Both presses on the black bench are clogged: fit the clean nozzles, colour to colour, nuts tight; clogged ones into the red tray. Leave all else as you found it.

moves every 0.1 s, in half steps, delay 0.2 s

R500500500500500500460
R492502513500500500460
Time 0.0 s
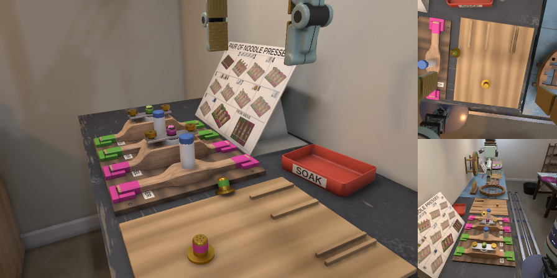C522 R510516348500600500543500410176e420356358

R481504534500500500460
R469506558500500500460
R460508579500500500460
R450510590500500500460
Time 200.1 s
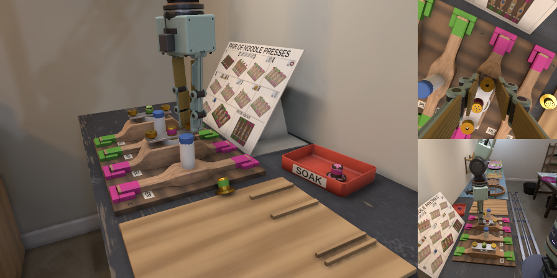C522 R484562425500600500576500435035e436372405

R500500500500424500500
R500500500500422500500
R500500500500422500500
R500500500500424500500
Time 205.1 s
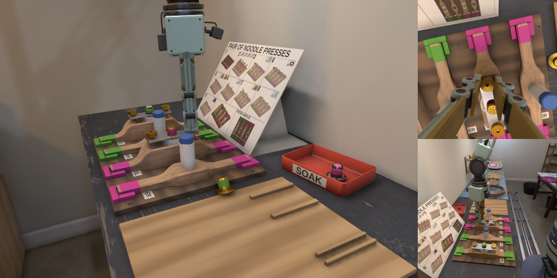C522 R484562425500600500493500400025e436372406

R500500500500576500500
R500500500500576500500
R500500500500578500500
R500500500500578500500
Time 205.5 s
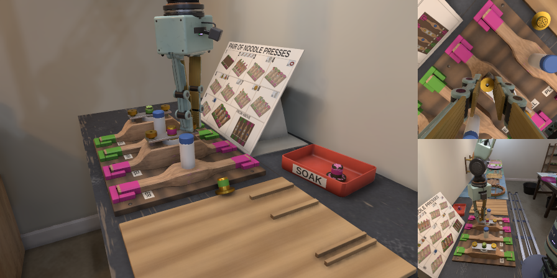C522 R484562425500600500438500421025e436372406

R500500500500578500500
R500500500500578500500
R500500500500576500500
R500500500500576500500
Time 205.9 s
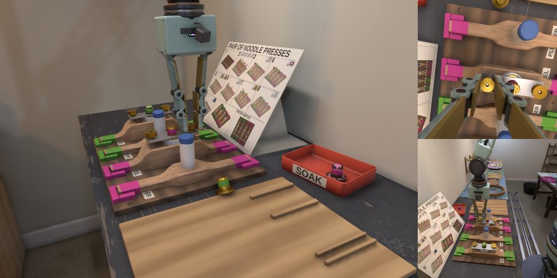C522 R484562425500600500404500471025e436372406

R500500500500578500500
R500500500500578500500
R500500500500576500500
R500500500500570500500
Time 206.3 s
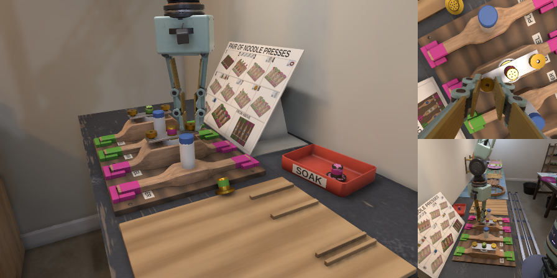C522 R484562425500600500405500530025e436372406

R500500500500558500510
R500500500500534500500
hold
hold
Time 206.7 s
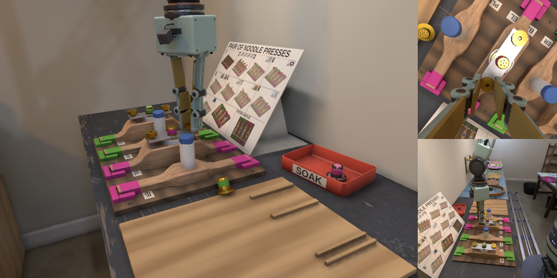C522 R484563425500600500425500567030e436372406

R500500500500494500500
R500500500500474500500
R500500500500450500500
R500500500500434500500
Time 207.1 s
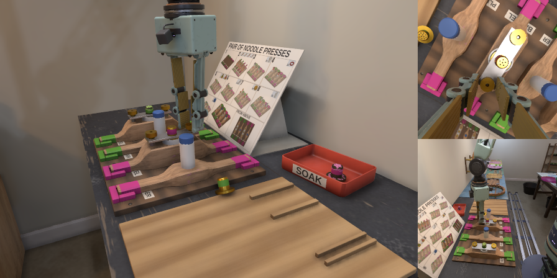C522 R484563425500600500420500560035e436372406

R500500500500424500500
R500500500500422500500
R500500500500422500500
R500500500500422500500
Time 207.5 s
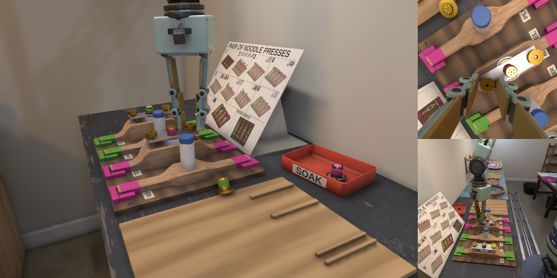C522 R484562425500600500400500509035e436372406

R500500500500422500500
R500500500500422500500
R500500500500422500500
R500500500500424500500
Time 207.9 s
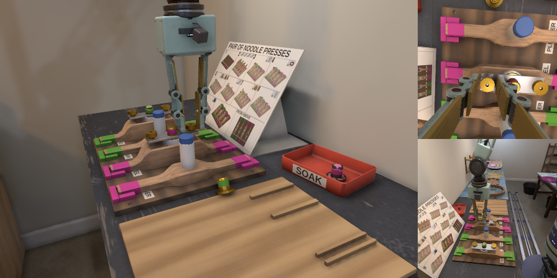C522 R484563425500600500413500450035e436372406

R500500500500424500500
R500500500500422500500
R500500500500422500500
R500500500500422500500
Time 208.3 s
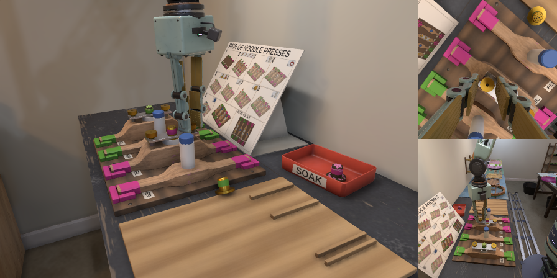C522 R484562425500600500457500410035e436372406

R500500500500422500500
R500500498500422500500
R500500498500422500500
R500500500500422500500
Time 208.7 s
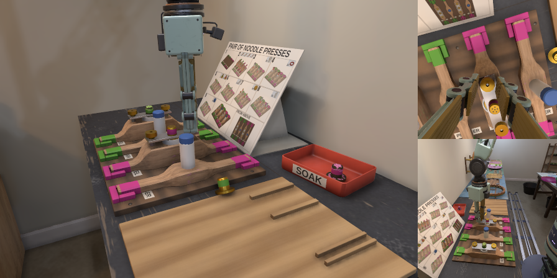C522 R484562425500600500516500401035e436372406

R500500502500422500500
R500500500500422500500
R500500500500424500500
R500500500500424500500
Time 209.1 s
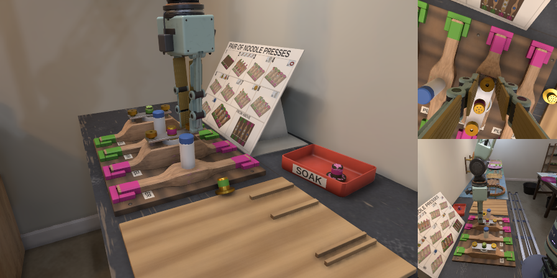C522 R484562425500600500570500428035e436372406

R500500500500422500500
R500500500500422500500
R500500500500422500500
R500500500500422500500
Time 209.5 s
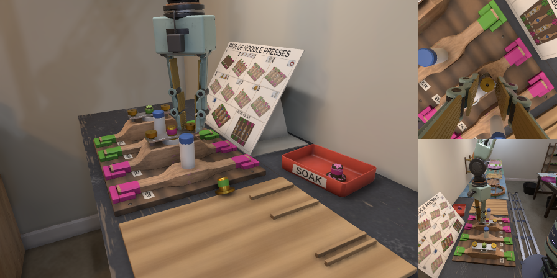C522 R484562425500600500598500480035e436372406

R500500500500422500500
R500500500500422500500
R500500500500422500500
R500500500500422500500
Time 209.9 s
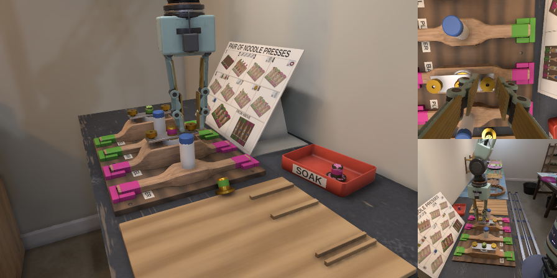C522 R484562425500600500592500540035e436372406

R500500500500422500500
R500500500500424500500
R500500500500424500500
R500500500500422498500
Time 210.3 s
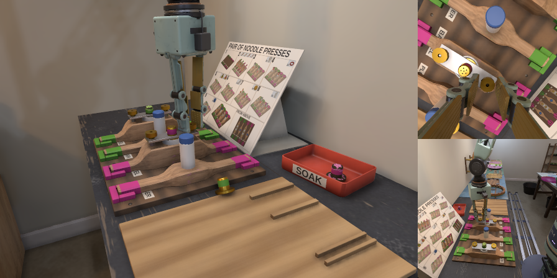C522 R484563425500600500553500585035e436372406

R500500500500422500500
R500500500500430500500
R500500500500442500500
R500500500500466500500
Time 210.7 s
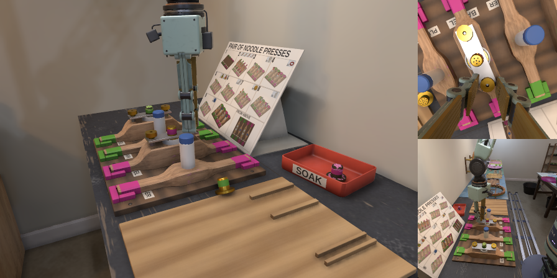C522 R484563425500600500497500600035e436372406

R500500500
hold
R500500500500502500481
R500500500
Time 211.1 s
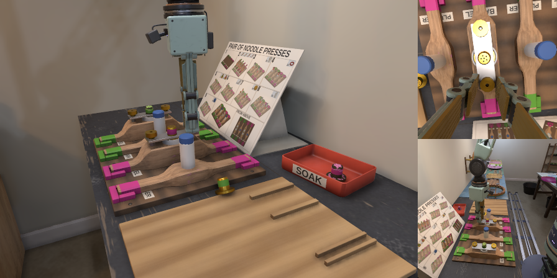C522 R484563425500600500482500598035e436372406

hold
hold
hold
hold
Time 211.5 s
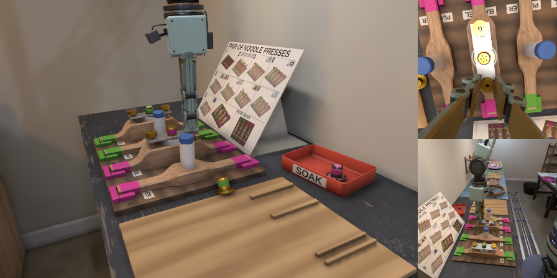C522 R484563425500600500483500598025e436372406

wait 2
R500500500500526500500
R500500500500552500500
R500500500500566500500
R500500500500574500500
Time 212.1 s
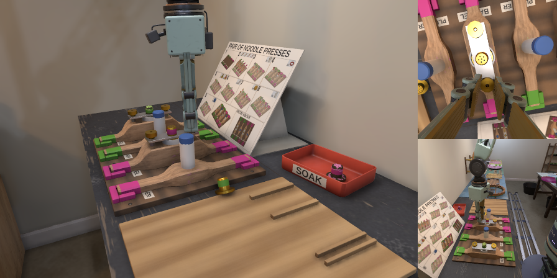C522 R484563425500600500502500600025e436372406

R500500500500576500500
R500500500500576500500
R500500498500578500500
R500500498500578500500
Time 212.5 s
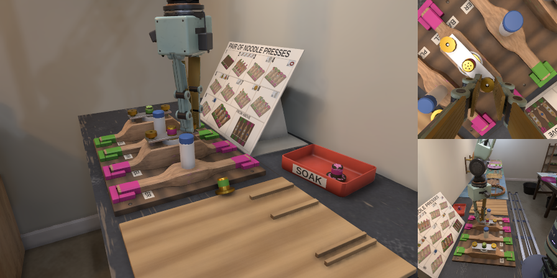C522 R484563425500600500557500582025e436372406

R500500500500576500500
R500500500500576500500
R500500500500578500500
R500500500500578500500
